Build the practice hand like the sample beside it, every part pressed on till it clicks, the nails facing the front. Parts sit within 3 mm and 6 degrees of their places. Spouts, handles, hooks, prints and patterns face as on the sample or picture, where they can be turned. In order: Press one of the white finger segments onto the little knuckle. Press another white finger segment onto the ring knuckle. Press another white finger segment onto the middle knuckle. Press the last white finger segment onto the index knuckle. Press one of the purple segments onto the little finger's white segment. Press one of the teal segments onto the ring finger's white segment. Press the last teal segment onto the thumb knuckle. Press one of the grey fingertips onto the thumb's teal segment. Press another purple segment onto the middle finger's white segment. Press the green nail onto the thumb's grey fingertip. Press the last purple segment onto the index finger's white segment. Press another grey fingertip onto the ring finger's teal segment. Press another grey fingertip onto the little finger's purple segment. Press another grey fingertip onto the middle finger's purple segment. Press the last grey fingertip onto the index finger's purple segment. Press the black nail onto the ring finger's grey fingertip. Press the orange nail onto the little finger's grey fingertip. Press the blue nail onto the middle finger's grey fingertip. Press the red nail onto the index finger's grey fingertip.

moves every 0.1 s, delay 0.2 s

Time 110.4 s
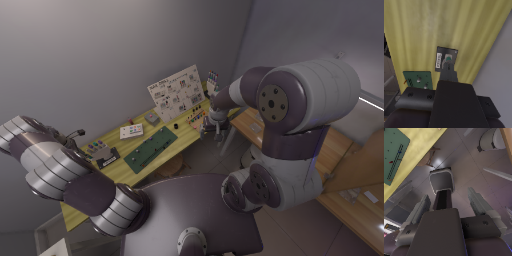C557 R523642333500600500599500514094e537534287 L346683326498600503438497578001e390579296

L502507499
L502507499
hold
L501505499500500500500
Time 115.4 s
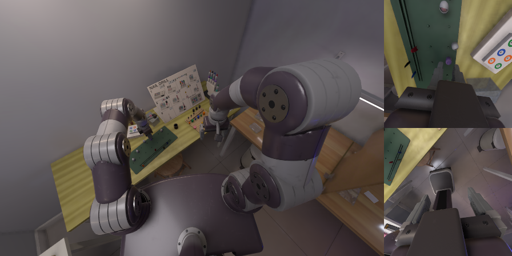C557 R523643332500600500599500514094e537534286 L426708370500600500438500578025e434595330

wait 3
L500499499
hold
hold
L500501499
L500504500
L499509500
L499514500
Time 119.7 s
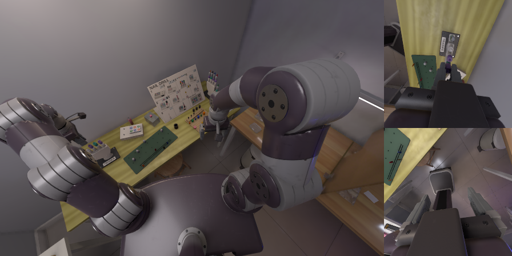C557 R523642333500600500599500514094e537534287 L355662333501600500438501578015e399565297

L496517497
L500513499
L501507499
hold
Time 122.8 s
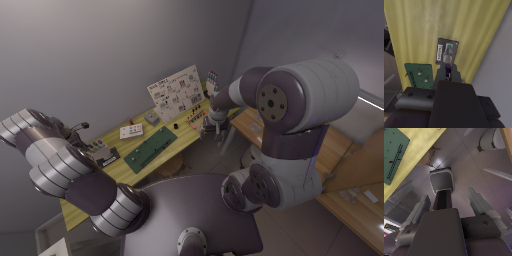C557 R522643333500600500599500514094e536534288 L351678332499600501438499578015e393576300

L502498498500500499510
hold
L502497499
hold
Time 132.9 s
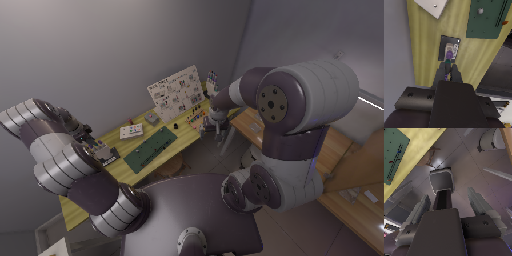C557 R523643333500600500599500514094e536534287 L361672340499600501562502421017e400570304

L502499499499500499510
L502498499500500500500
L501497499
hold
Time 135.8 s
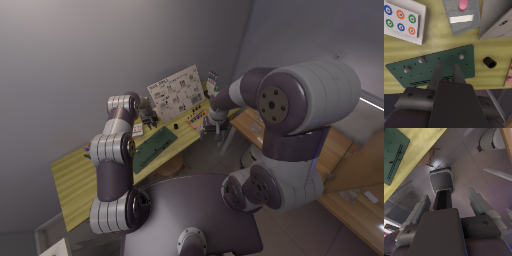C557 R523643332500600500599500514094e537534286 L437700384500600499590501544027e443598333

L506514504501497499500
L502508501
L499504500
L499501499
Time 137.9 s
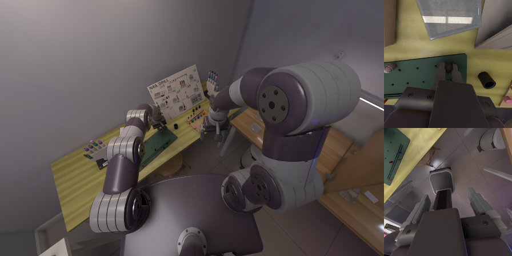C557 R523643332500600500599500514094e537534286 L443718387500600500587500549017e445615335

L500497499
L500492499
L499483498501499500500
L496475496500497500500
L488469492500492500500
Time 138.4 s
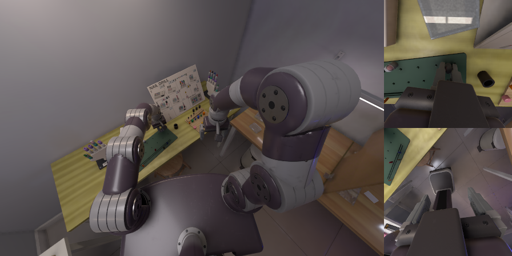C557 R523643332500600500599500514094e537534286 L443715387500600501587500549017e445611335

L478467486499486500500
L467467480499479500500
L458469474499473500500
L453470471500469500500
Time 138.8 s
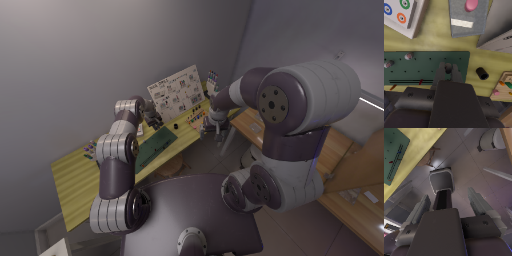C557 R523643332500600500599500514094e537534286 L431700380500600501572499569017e439596332

L450469470499467500500
L450469469499467501500
L450469469499467501500
L450469470499467500500
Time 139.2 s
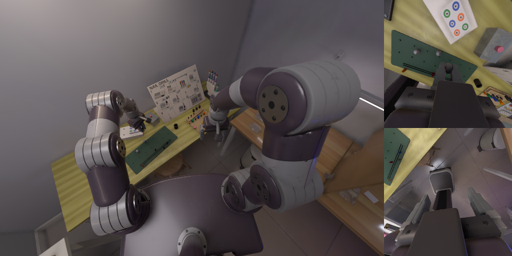C557 R523643332500600500599500514094e537534286 L413689370500600501538499593017e427580324

L450469470499467500500
L450469470499467501500
L450469470499468501500
L453470471499469500500
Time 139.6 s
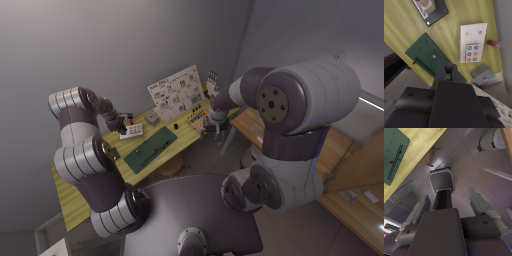C557 R523643332500600500599500514094e537534286 L389674356500600501484499599017e416570314

L456472473499471500500
L462477477500475501500
L470483482500480501500
L481492488499487500500
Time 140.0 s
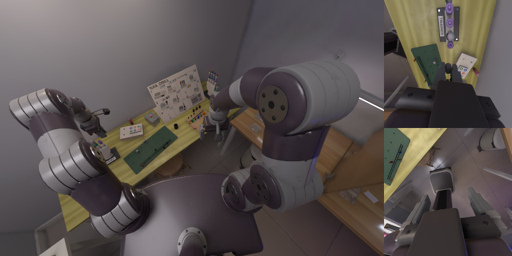C557 R523643332500600500599500514094e537534286 L373665346500600501450499586017e408564305

L489500492499492500500
L495504496
L499505498
hold
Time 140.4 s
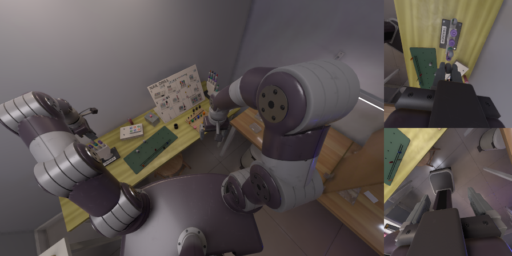C557 R523643332500600500599500514094e537534286 L367664343500600500438500579017e405565303

hold
hold
hold
hold
L501501499
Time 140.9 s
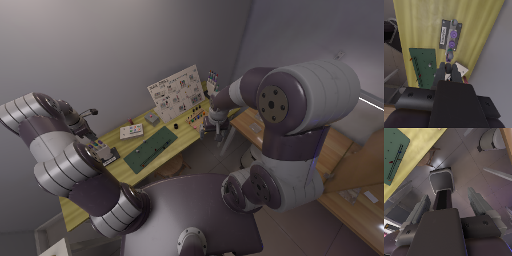C557 R523643332500600500599500514094e537534286 L367665343500600500438500579017e405565303

L501504499
L500509499
L500513500
L501513500
L501512499
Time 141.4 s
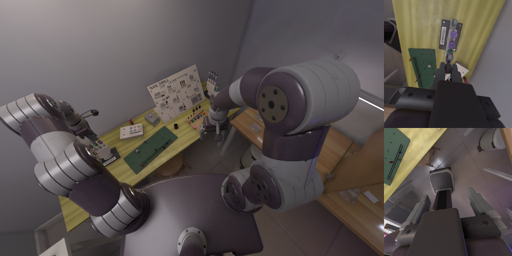C557 R523643332500600500599500514094e537534286 L367668343500600500438500579017e404568304

L501510499
L502511498
L502515498
L501518498
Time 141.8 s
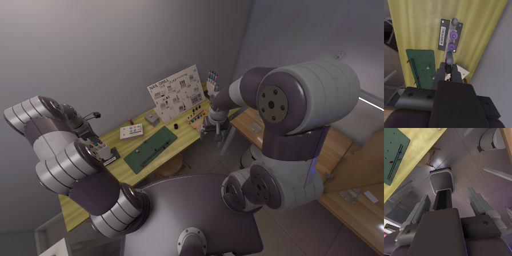C557 R523643333500600500599500514094e537534287 L366672343500600500438499579017e402570305

L501519498
L502520498
hold
hold
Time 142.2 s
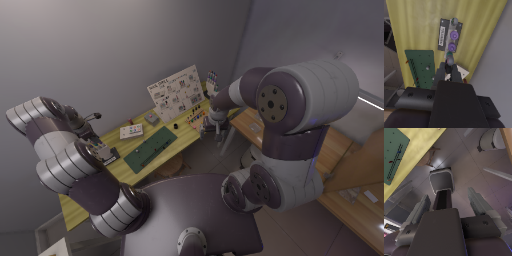C557 R522643333500600501599500514094e536534288 L365673344499600501438499579017e401571306

L501511498
L501506498
L501502498
L501499499499499499510
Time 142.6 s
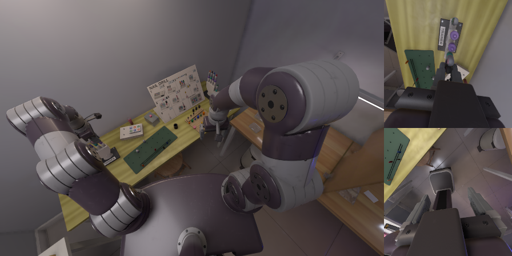C557 R523643333500600500599500514094e537534287 L366673343500600501438499579017e403570305

L501498499500499500500
hold
hold
hold
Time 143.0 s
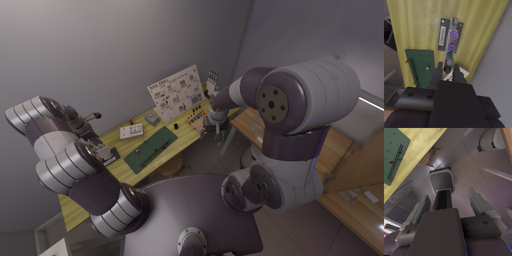C557 R523642332500600500599500514094e538534286 L367673343500600500438500578027e403570305

L501498499
hold
L501496499
L501493499
L502488500500501500500
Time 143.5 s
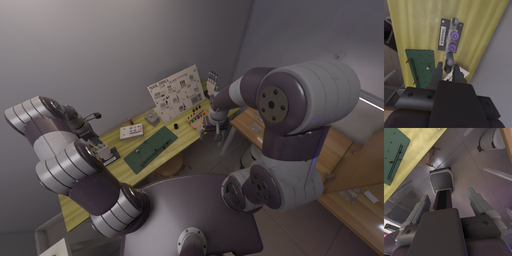C557 R523643332500600500599500514094e537534286 L367673343500600500438500578027e403570305

L505485501500503500500
L510489503500506500500
L516498506500509500500
L524510510500515500500
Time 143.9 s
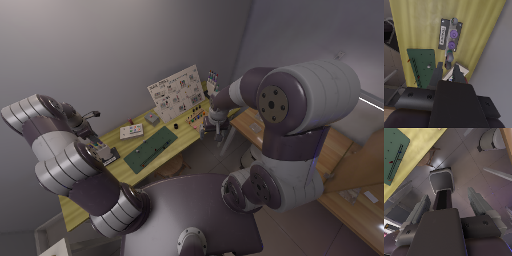C557 R523643332500600500599500514094e537534286 L368668343500600500440499580027e406566304

L531520513500519500500
L538527516500523500500
L543532518500526500500
L545534520500528500500
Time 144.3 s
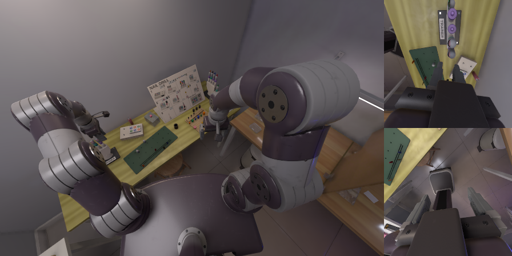C557 R523643332500600500599500514094e537534286 L379674349500600500461500592027e411569310

L546535520500529500500
L546535520501529500500
L543533519501527499500
L538532516501524499500
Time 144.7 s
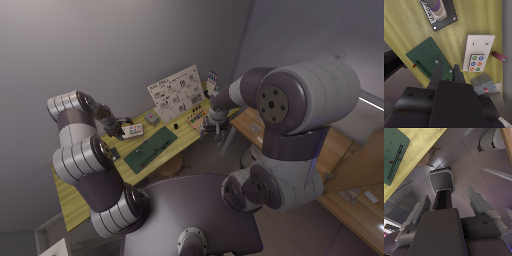C557 R523643332500600500599500514094e537534286 L400691358499600499507501600027e419579320

L531529514501520500500
L521525509501513500500
L512521505501507500500
L505515501
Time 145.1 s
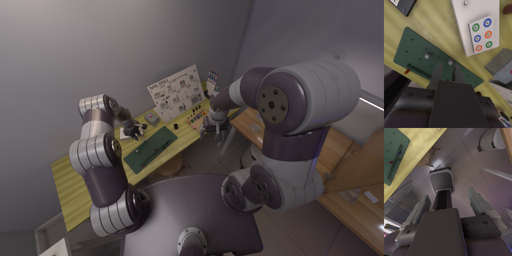C557 R523643332500600500599500514094e537534286 L413703364499600499534501594027e426590326

L501508500
hold
hold
hold
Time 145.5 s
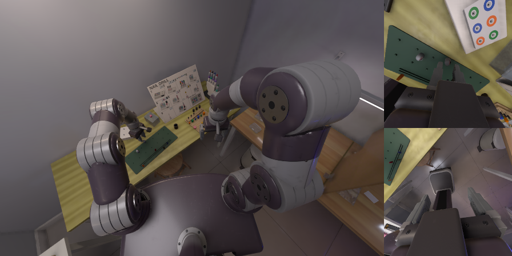C557 R523643332500600500599500514094e537534286 L415709365499600500538500593027e427594327

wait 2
L501501499
L502504499500499499500
L503509499500498499500
L502515499500497500500
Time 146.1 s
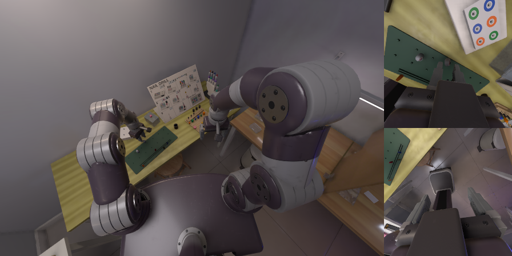C557 R523643332500600500599500514094e537534286 L415709365500600500538500593027e427595328

L502517498
L502516498500498500500
L501511499
L500506500
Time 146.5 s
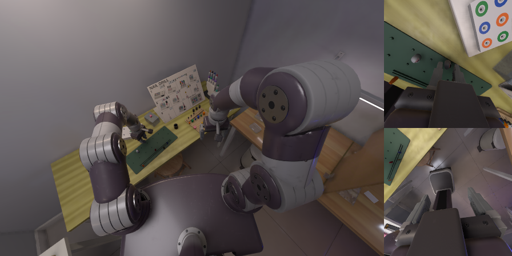C557 R523643332500600500599500514094e537534286 L415716365500600500535500594027e427601329

L500502499
L500500499501500500473
hold
hold
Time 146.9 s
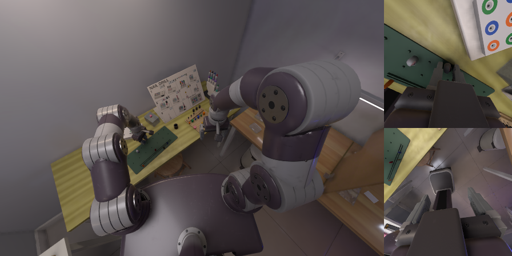C557 R523643332500600500599500514094e537534286 L415718365500600500534500594027e427603329

hold
L501498499
L501496499
L501492499
L500483499
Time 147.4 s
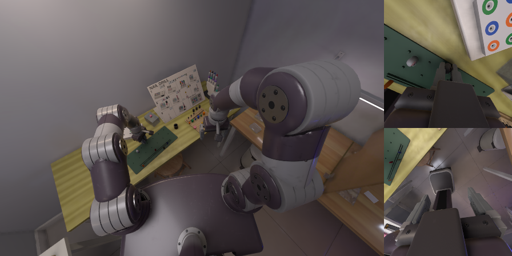C557 R523643332500600500599500514094e537534286 L415718365500600500534499594017e427602329

L499474499499501500500
L497465498499504500500
L493459495500508500500
L484459491500517500500
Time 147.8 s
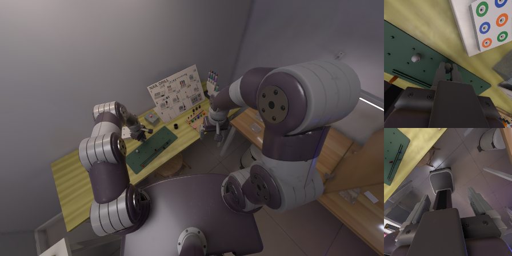C557 R523643332500600500599500514094e537534286 L415708364500600500536500593017e427593327

L476463487499525500500
L469466483499532500500
L464467481499537500500
L461468480500540500500
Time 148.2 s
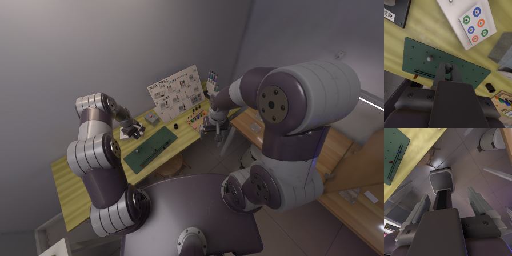C557 R523643332500600500599500514094e537534286 L405692360500600501566499575017e422579320

L461468479500541501500
L461467479499541501500
L461467479499541501500
L460467479499542500500
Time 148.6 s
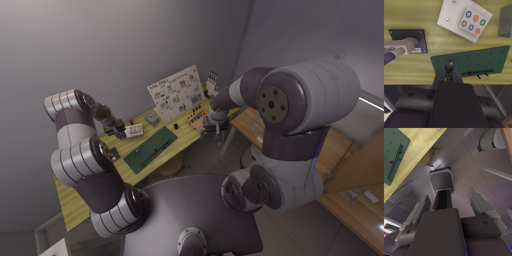C557 R523643332500600500599500514094e537534286 L391680352500600501595499533017e414569311

L461467480500541500500
L461468480500541501500
L462469480500540501500
L466473481499536501500
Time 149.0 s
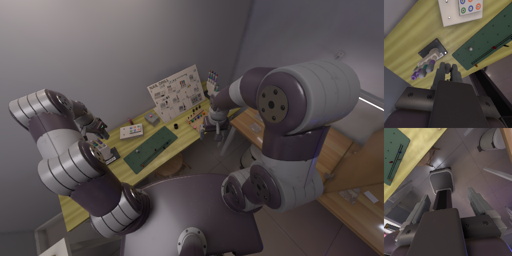C557 R523643332500600500599500514094e537534286 L374666344501600501596500473017e408563303

L471479484499530501500
L479491488500523500500
L486503491500516500500
L492512495500509501500
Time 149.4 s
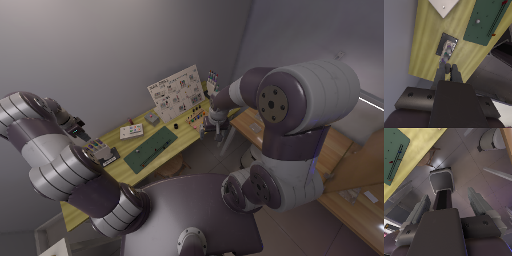C557 R523643333500600500599500514094e537534287 L360656337500600500571500430017e403562298

L497516497500504501500
L500513499
L501507499
hold
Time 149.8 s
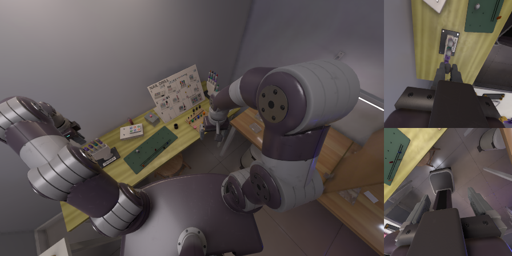C557 R523643332500600500599500514094e538534286 L357662335500600500562500422017e401565298

L501500499
L501499499
hold
hold
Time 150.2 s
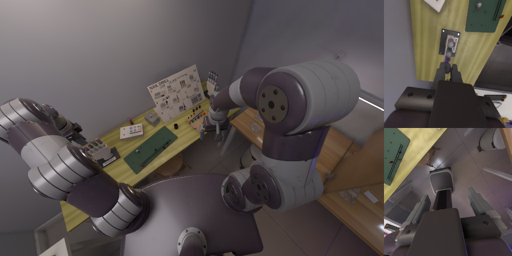C557 R523643332500600500599500514094e537534286 L357663335500600500562500422017e400566299

hold
hold
L502498499
hold
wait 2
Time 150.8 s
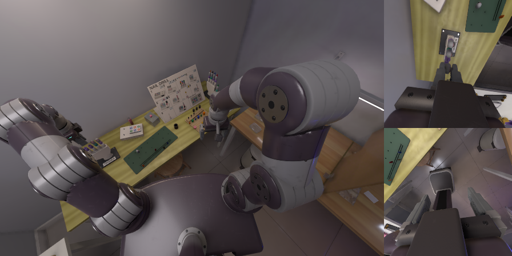C557 R523643332500600500599500514094e537534286 L357663335500600500562500422017e400566299

L502501499
L502504499
L502509499
L502512500
L501513500
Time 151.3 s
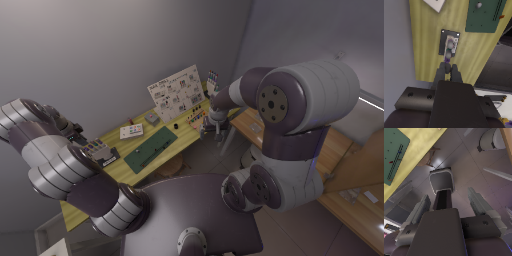C557 R523643332500600500599500514094e537534286 L357666335500600500562500422017e400567299

L501512499
L501510499
L502510498
L502514498
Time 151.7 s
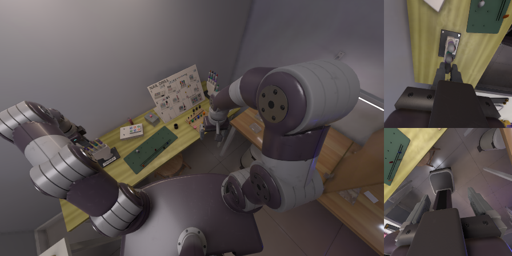C557 R523643333500600500599500514094e537534287 L357670336499600500562501422017e398570301

L503517498
L503518498
L503519498
hold
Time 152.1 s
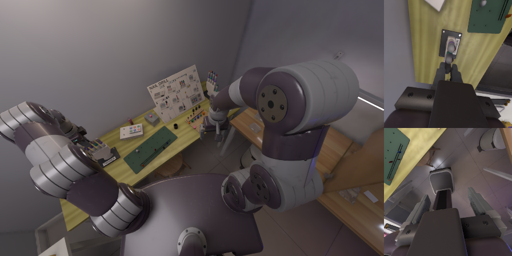C557 R522643333500600501599500514094e536534288 L356671337498600501562502422017e397570301

hold
hold
hold
L502511498
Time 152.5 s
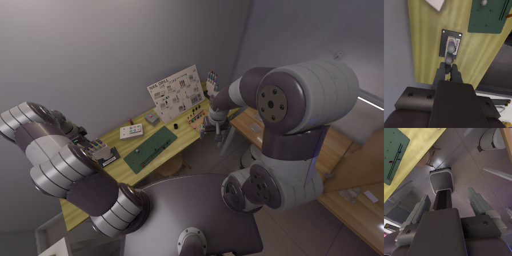C557 R523643333500600500599500514094e536534287 L356671336498600501562502422017e397571301

L502505498
L502501499
L502498499499500499510
hold
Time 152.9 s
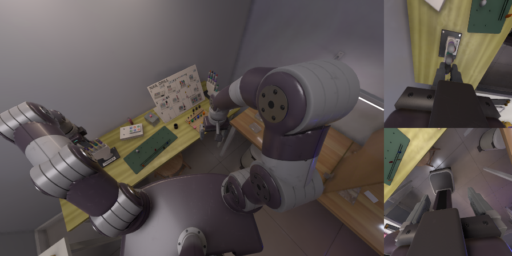C557 R523643332500600500599500514094e537534286 L357671336499600500562501422017e399570300

L502497499
hold
hold
hold
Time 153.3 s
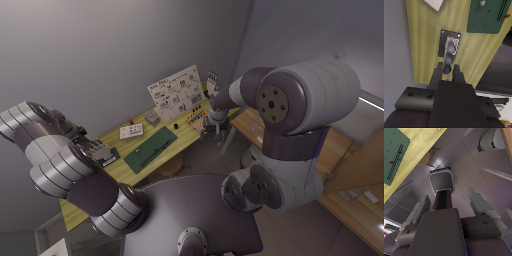C557 R523642332500600500599500514094e537534286 L358671335500600500562500422027e399570300

L501498499
L501495499
L501491499
L501482499
L502473499
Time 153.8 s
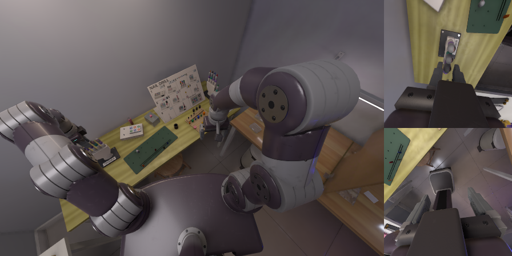C557 R523643332500600500599500514094e538534286 L358669335500600500562500422027e399569300

L504470499500498500500
L507472500500495500500
L514485502500488499500
L521499504500481499500
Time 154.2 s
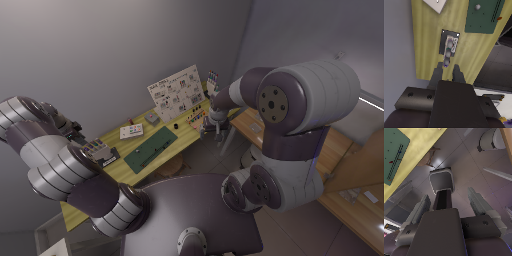C557 R523643332500600500599500514094e537534286 L359658336499600500565500424027e403562298

L531514506500474500500
L538523507500467500500
L544530508500461500500
L547532509500458500500
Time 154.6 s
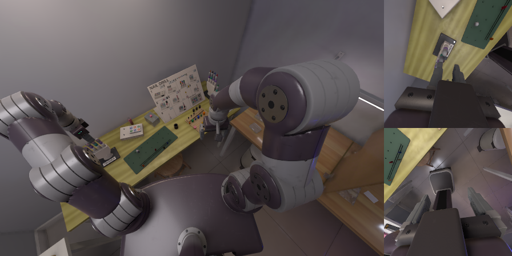C557 R523643332500600500599500514094e537534286 L371663338500600500588500453027e408561300

L548532509500458500500
L547533508501458500500
L545533508501459500500
L543533508501462499500
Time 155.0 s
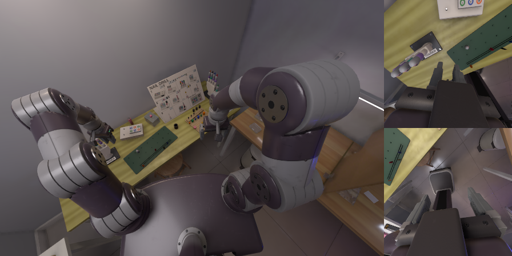C557 R523643332500600500599500514094e537534286 L391677342499600500599501514027e415565307

L535534507501469499500
L527536504500476500500
L515534502500486500500
L507533501501494499500
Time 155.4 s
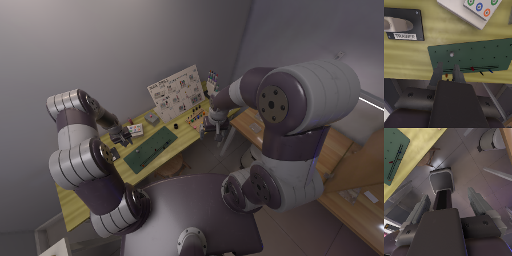C557 R523643332500600500599500514094e537534286 L407695346499600499580501560027e421574316

L502529500
L501525499
L500516499
L501509499
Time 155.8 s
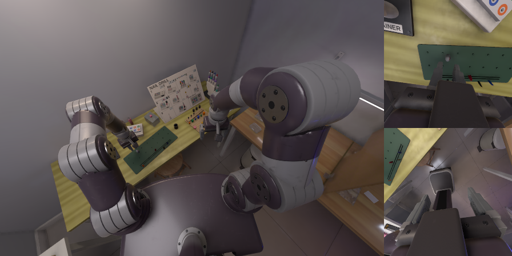C557 R523643332500600500599500514094e537534286 L408706346501600500578500562027e420585320

hold
hold
hold
hold
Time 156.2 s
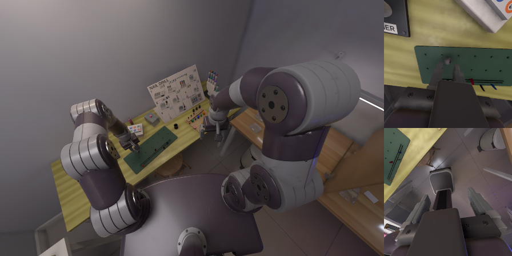C557 R523643332500600500599500514094e537534286 L408708346501600500578500562027e419587320

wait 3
L499500500
hold
hold
L501499499
hold
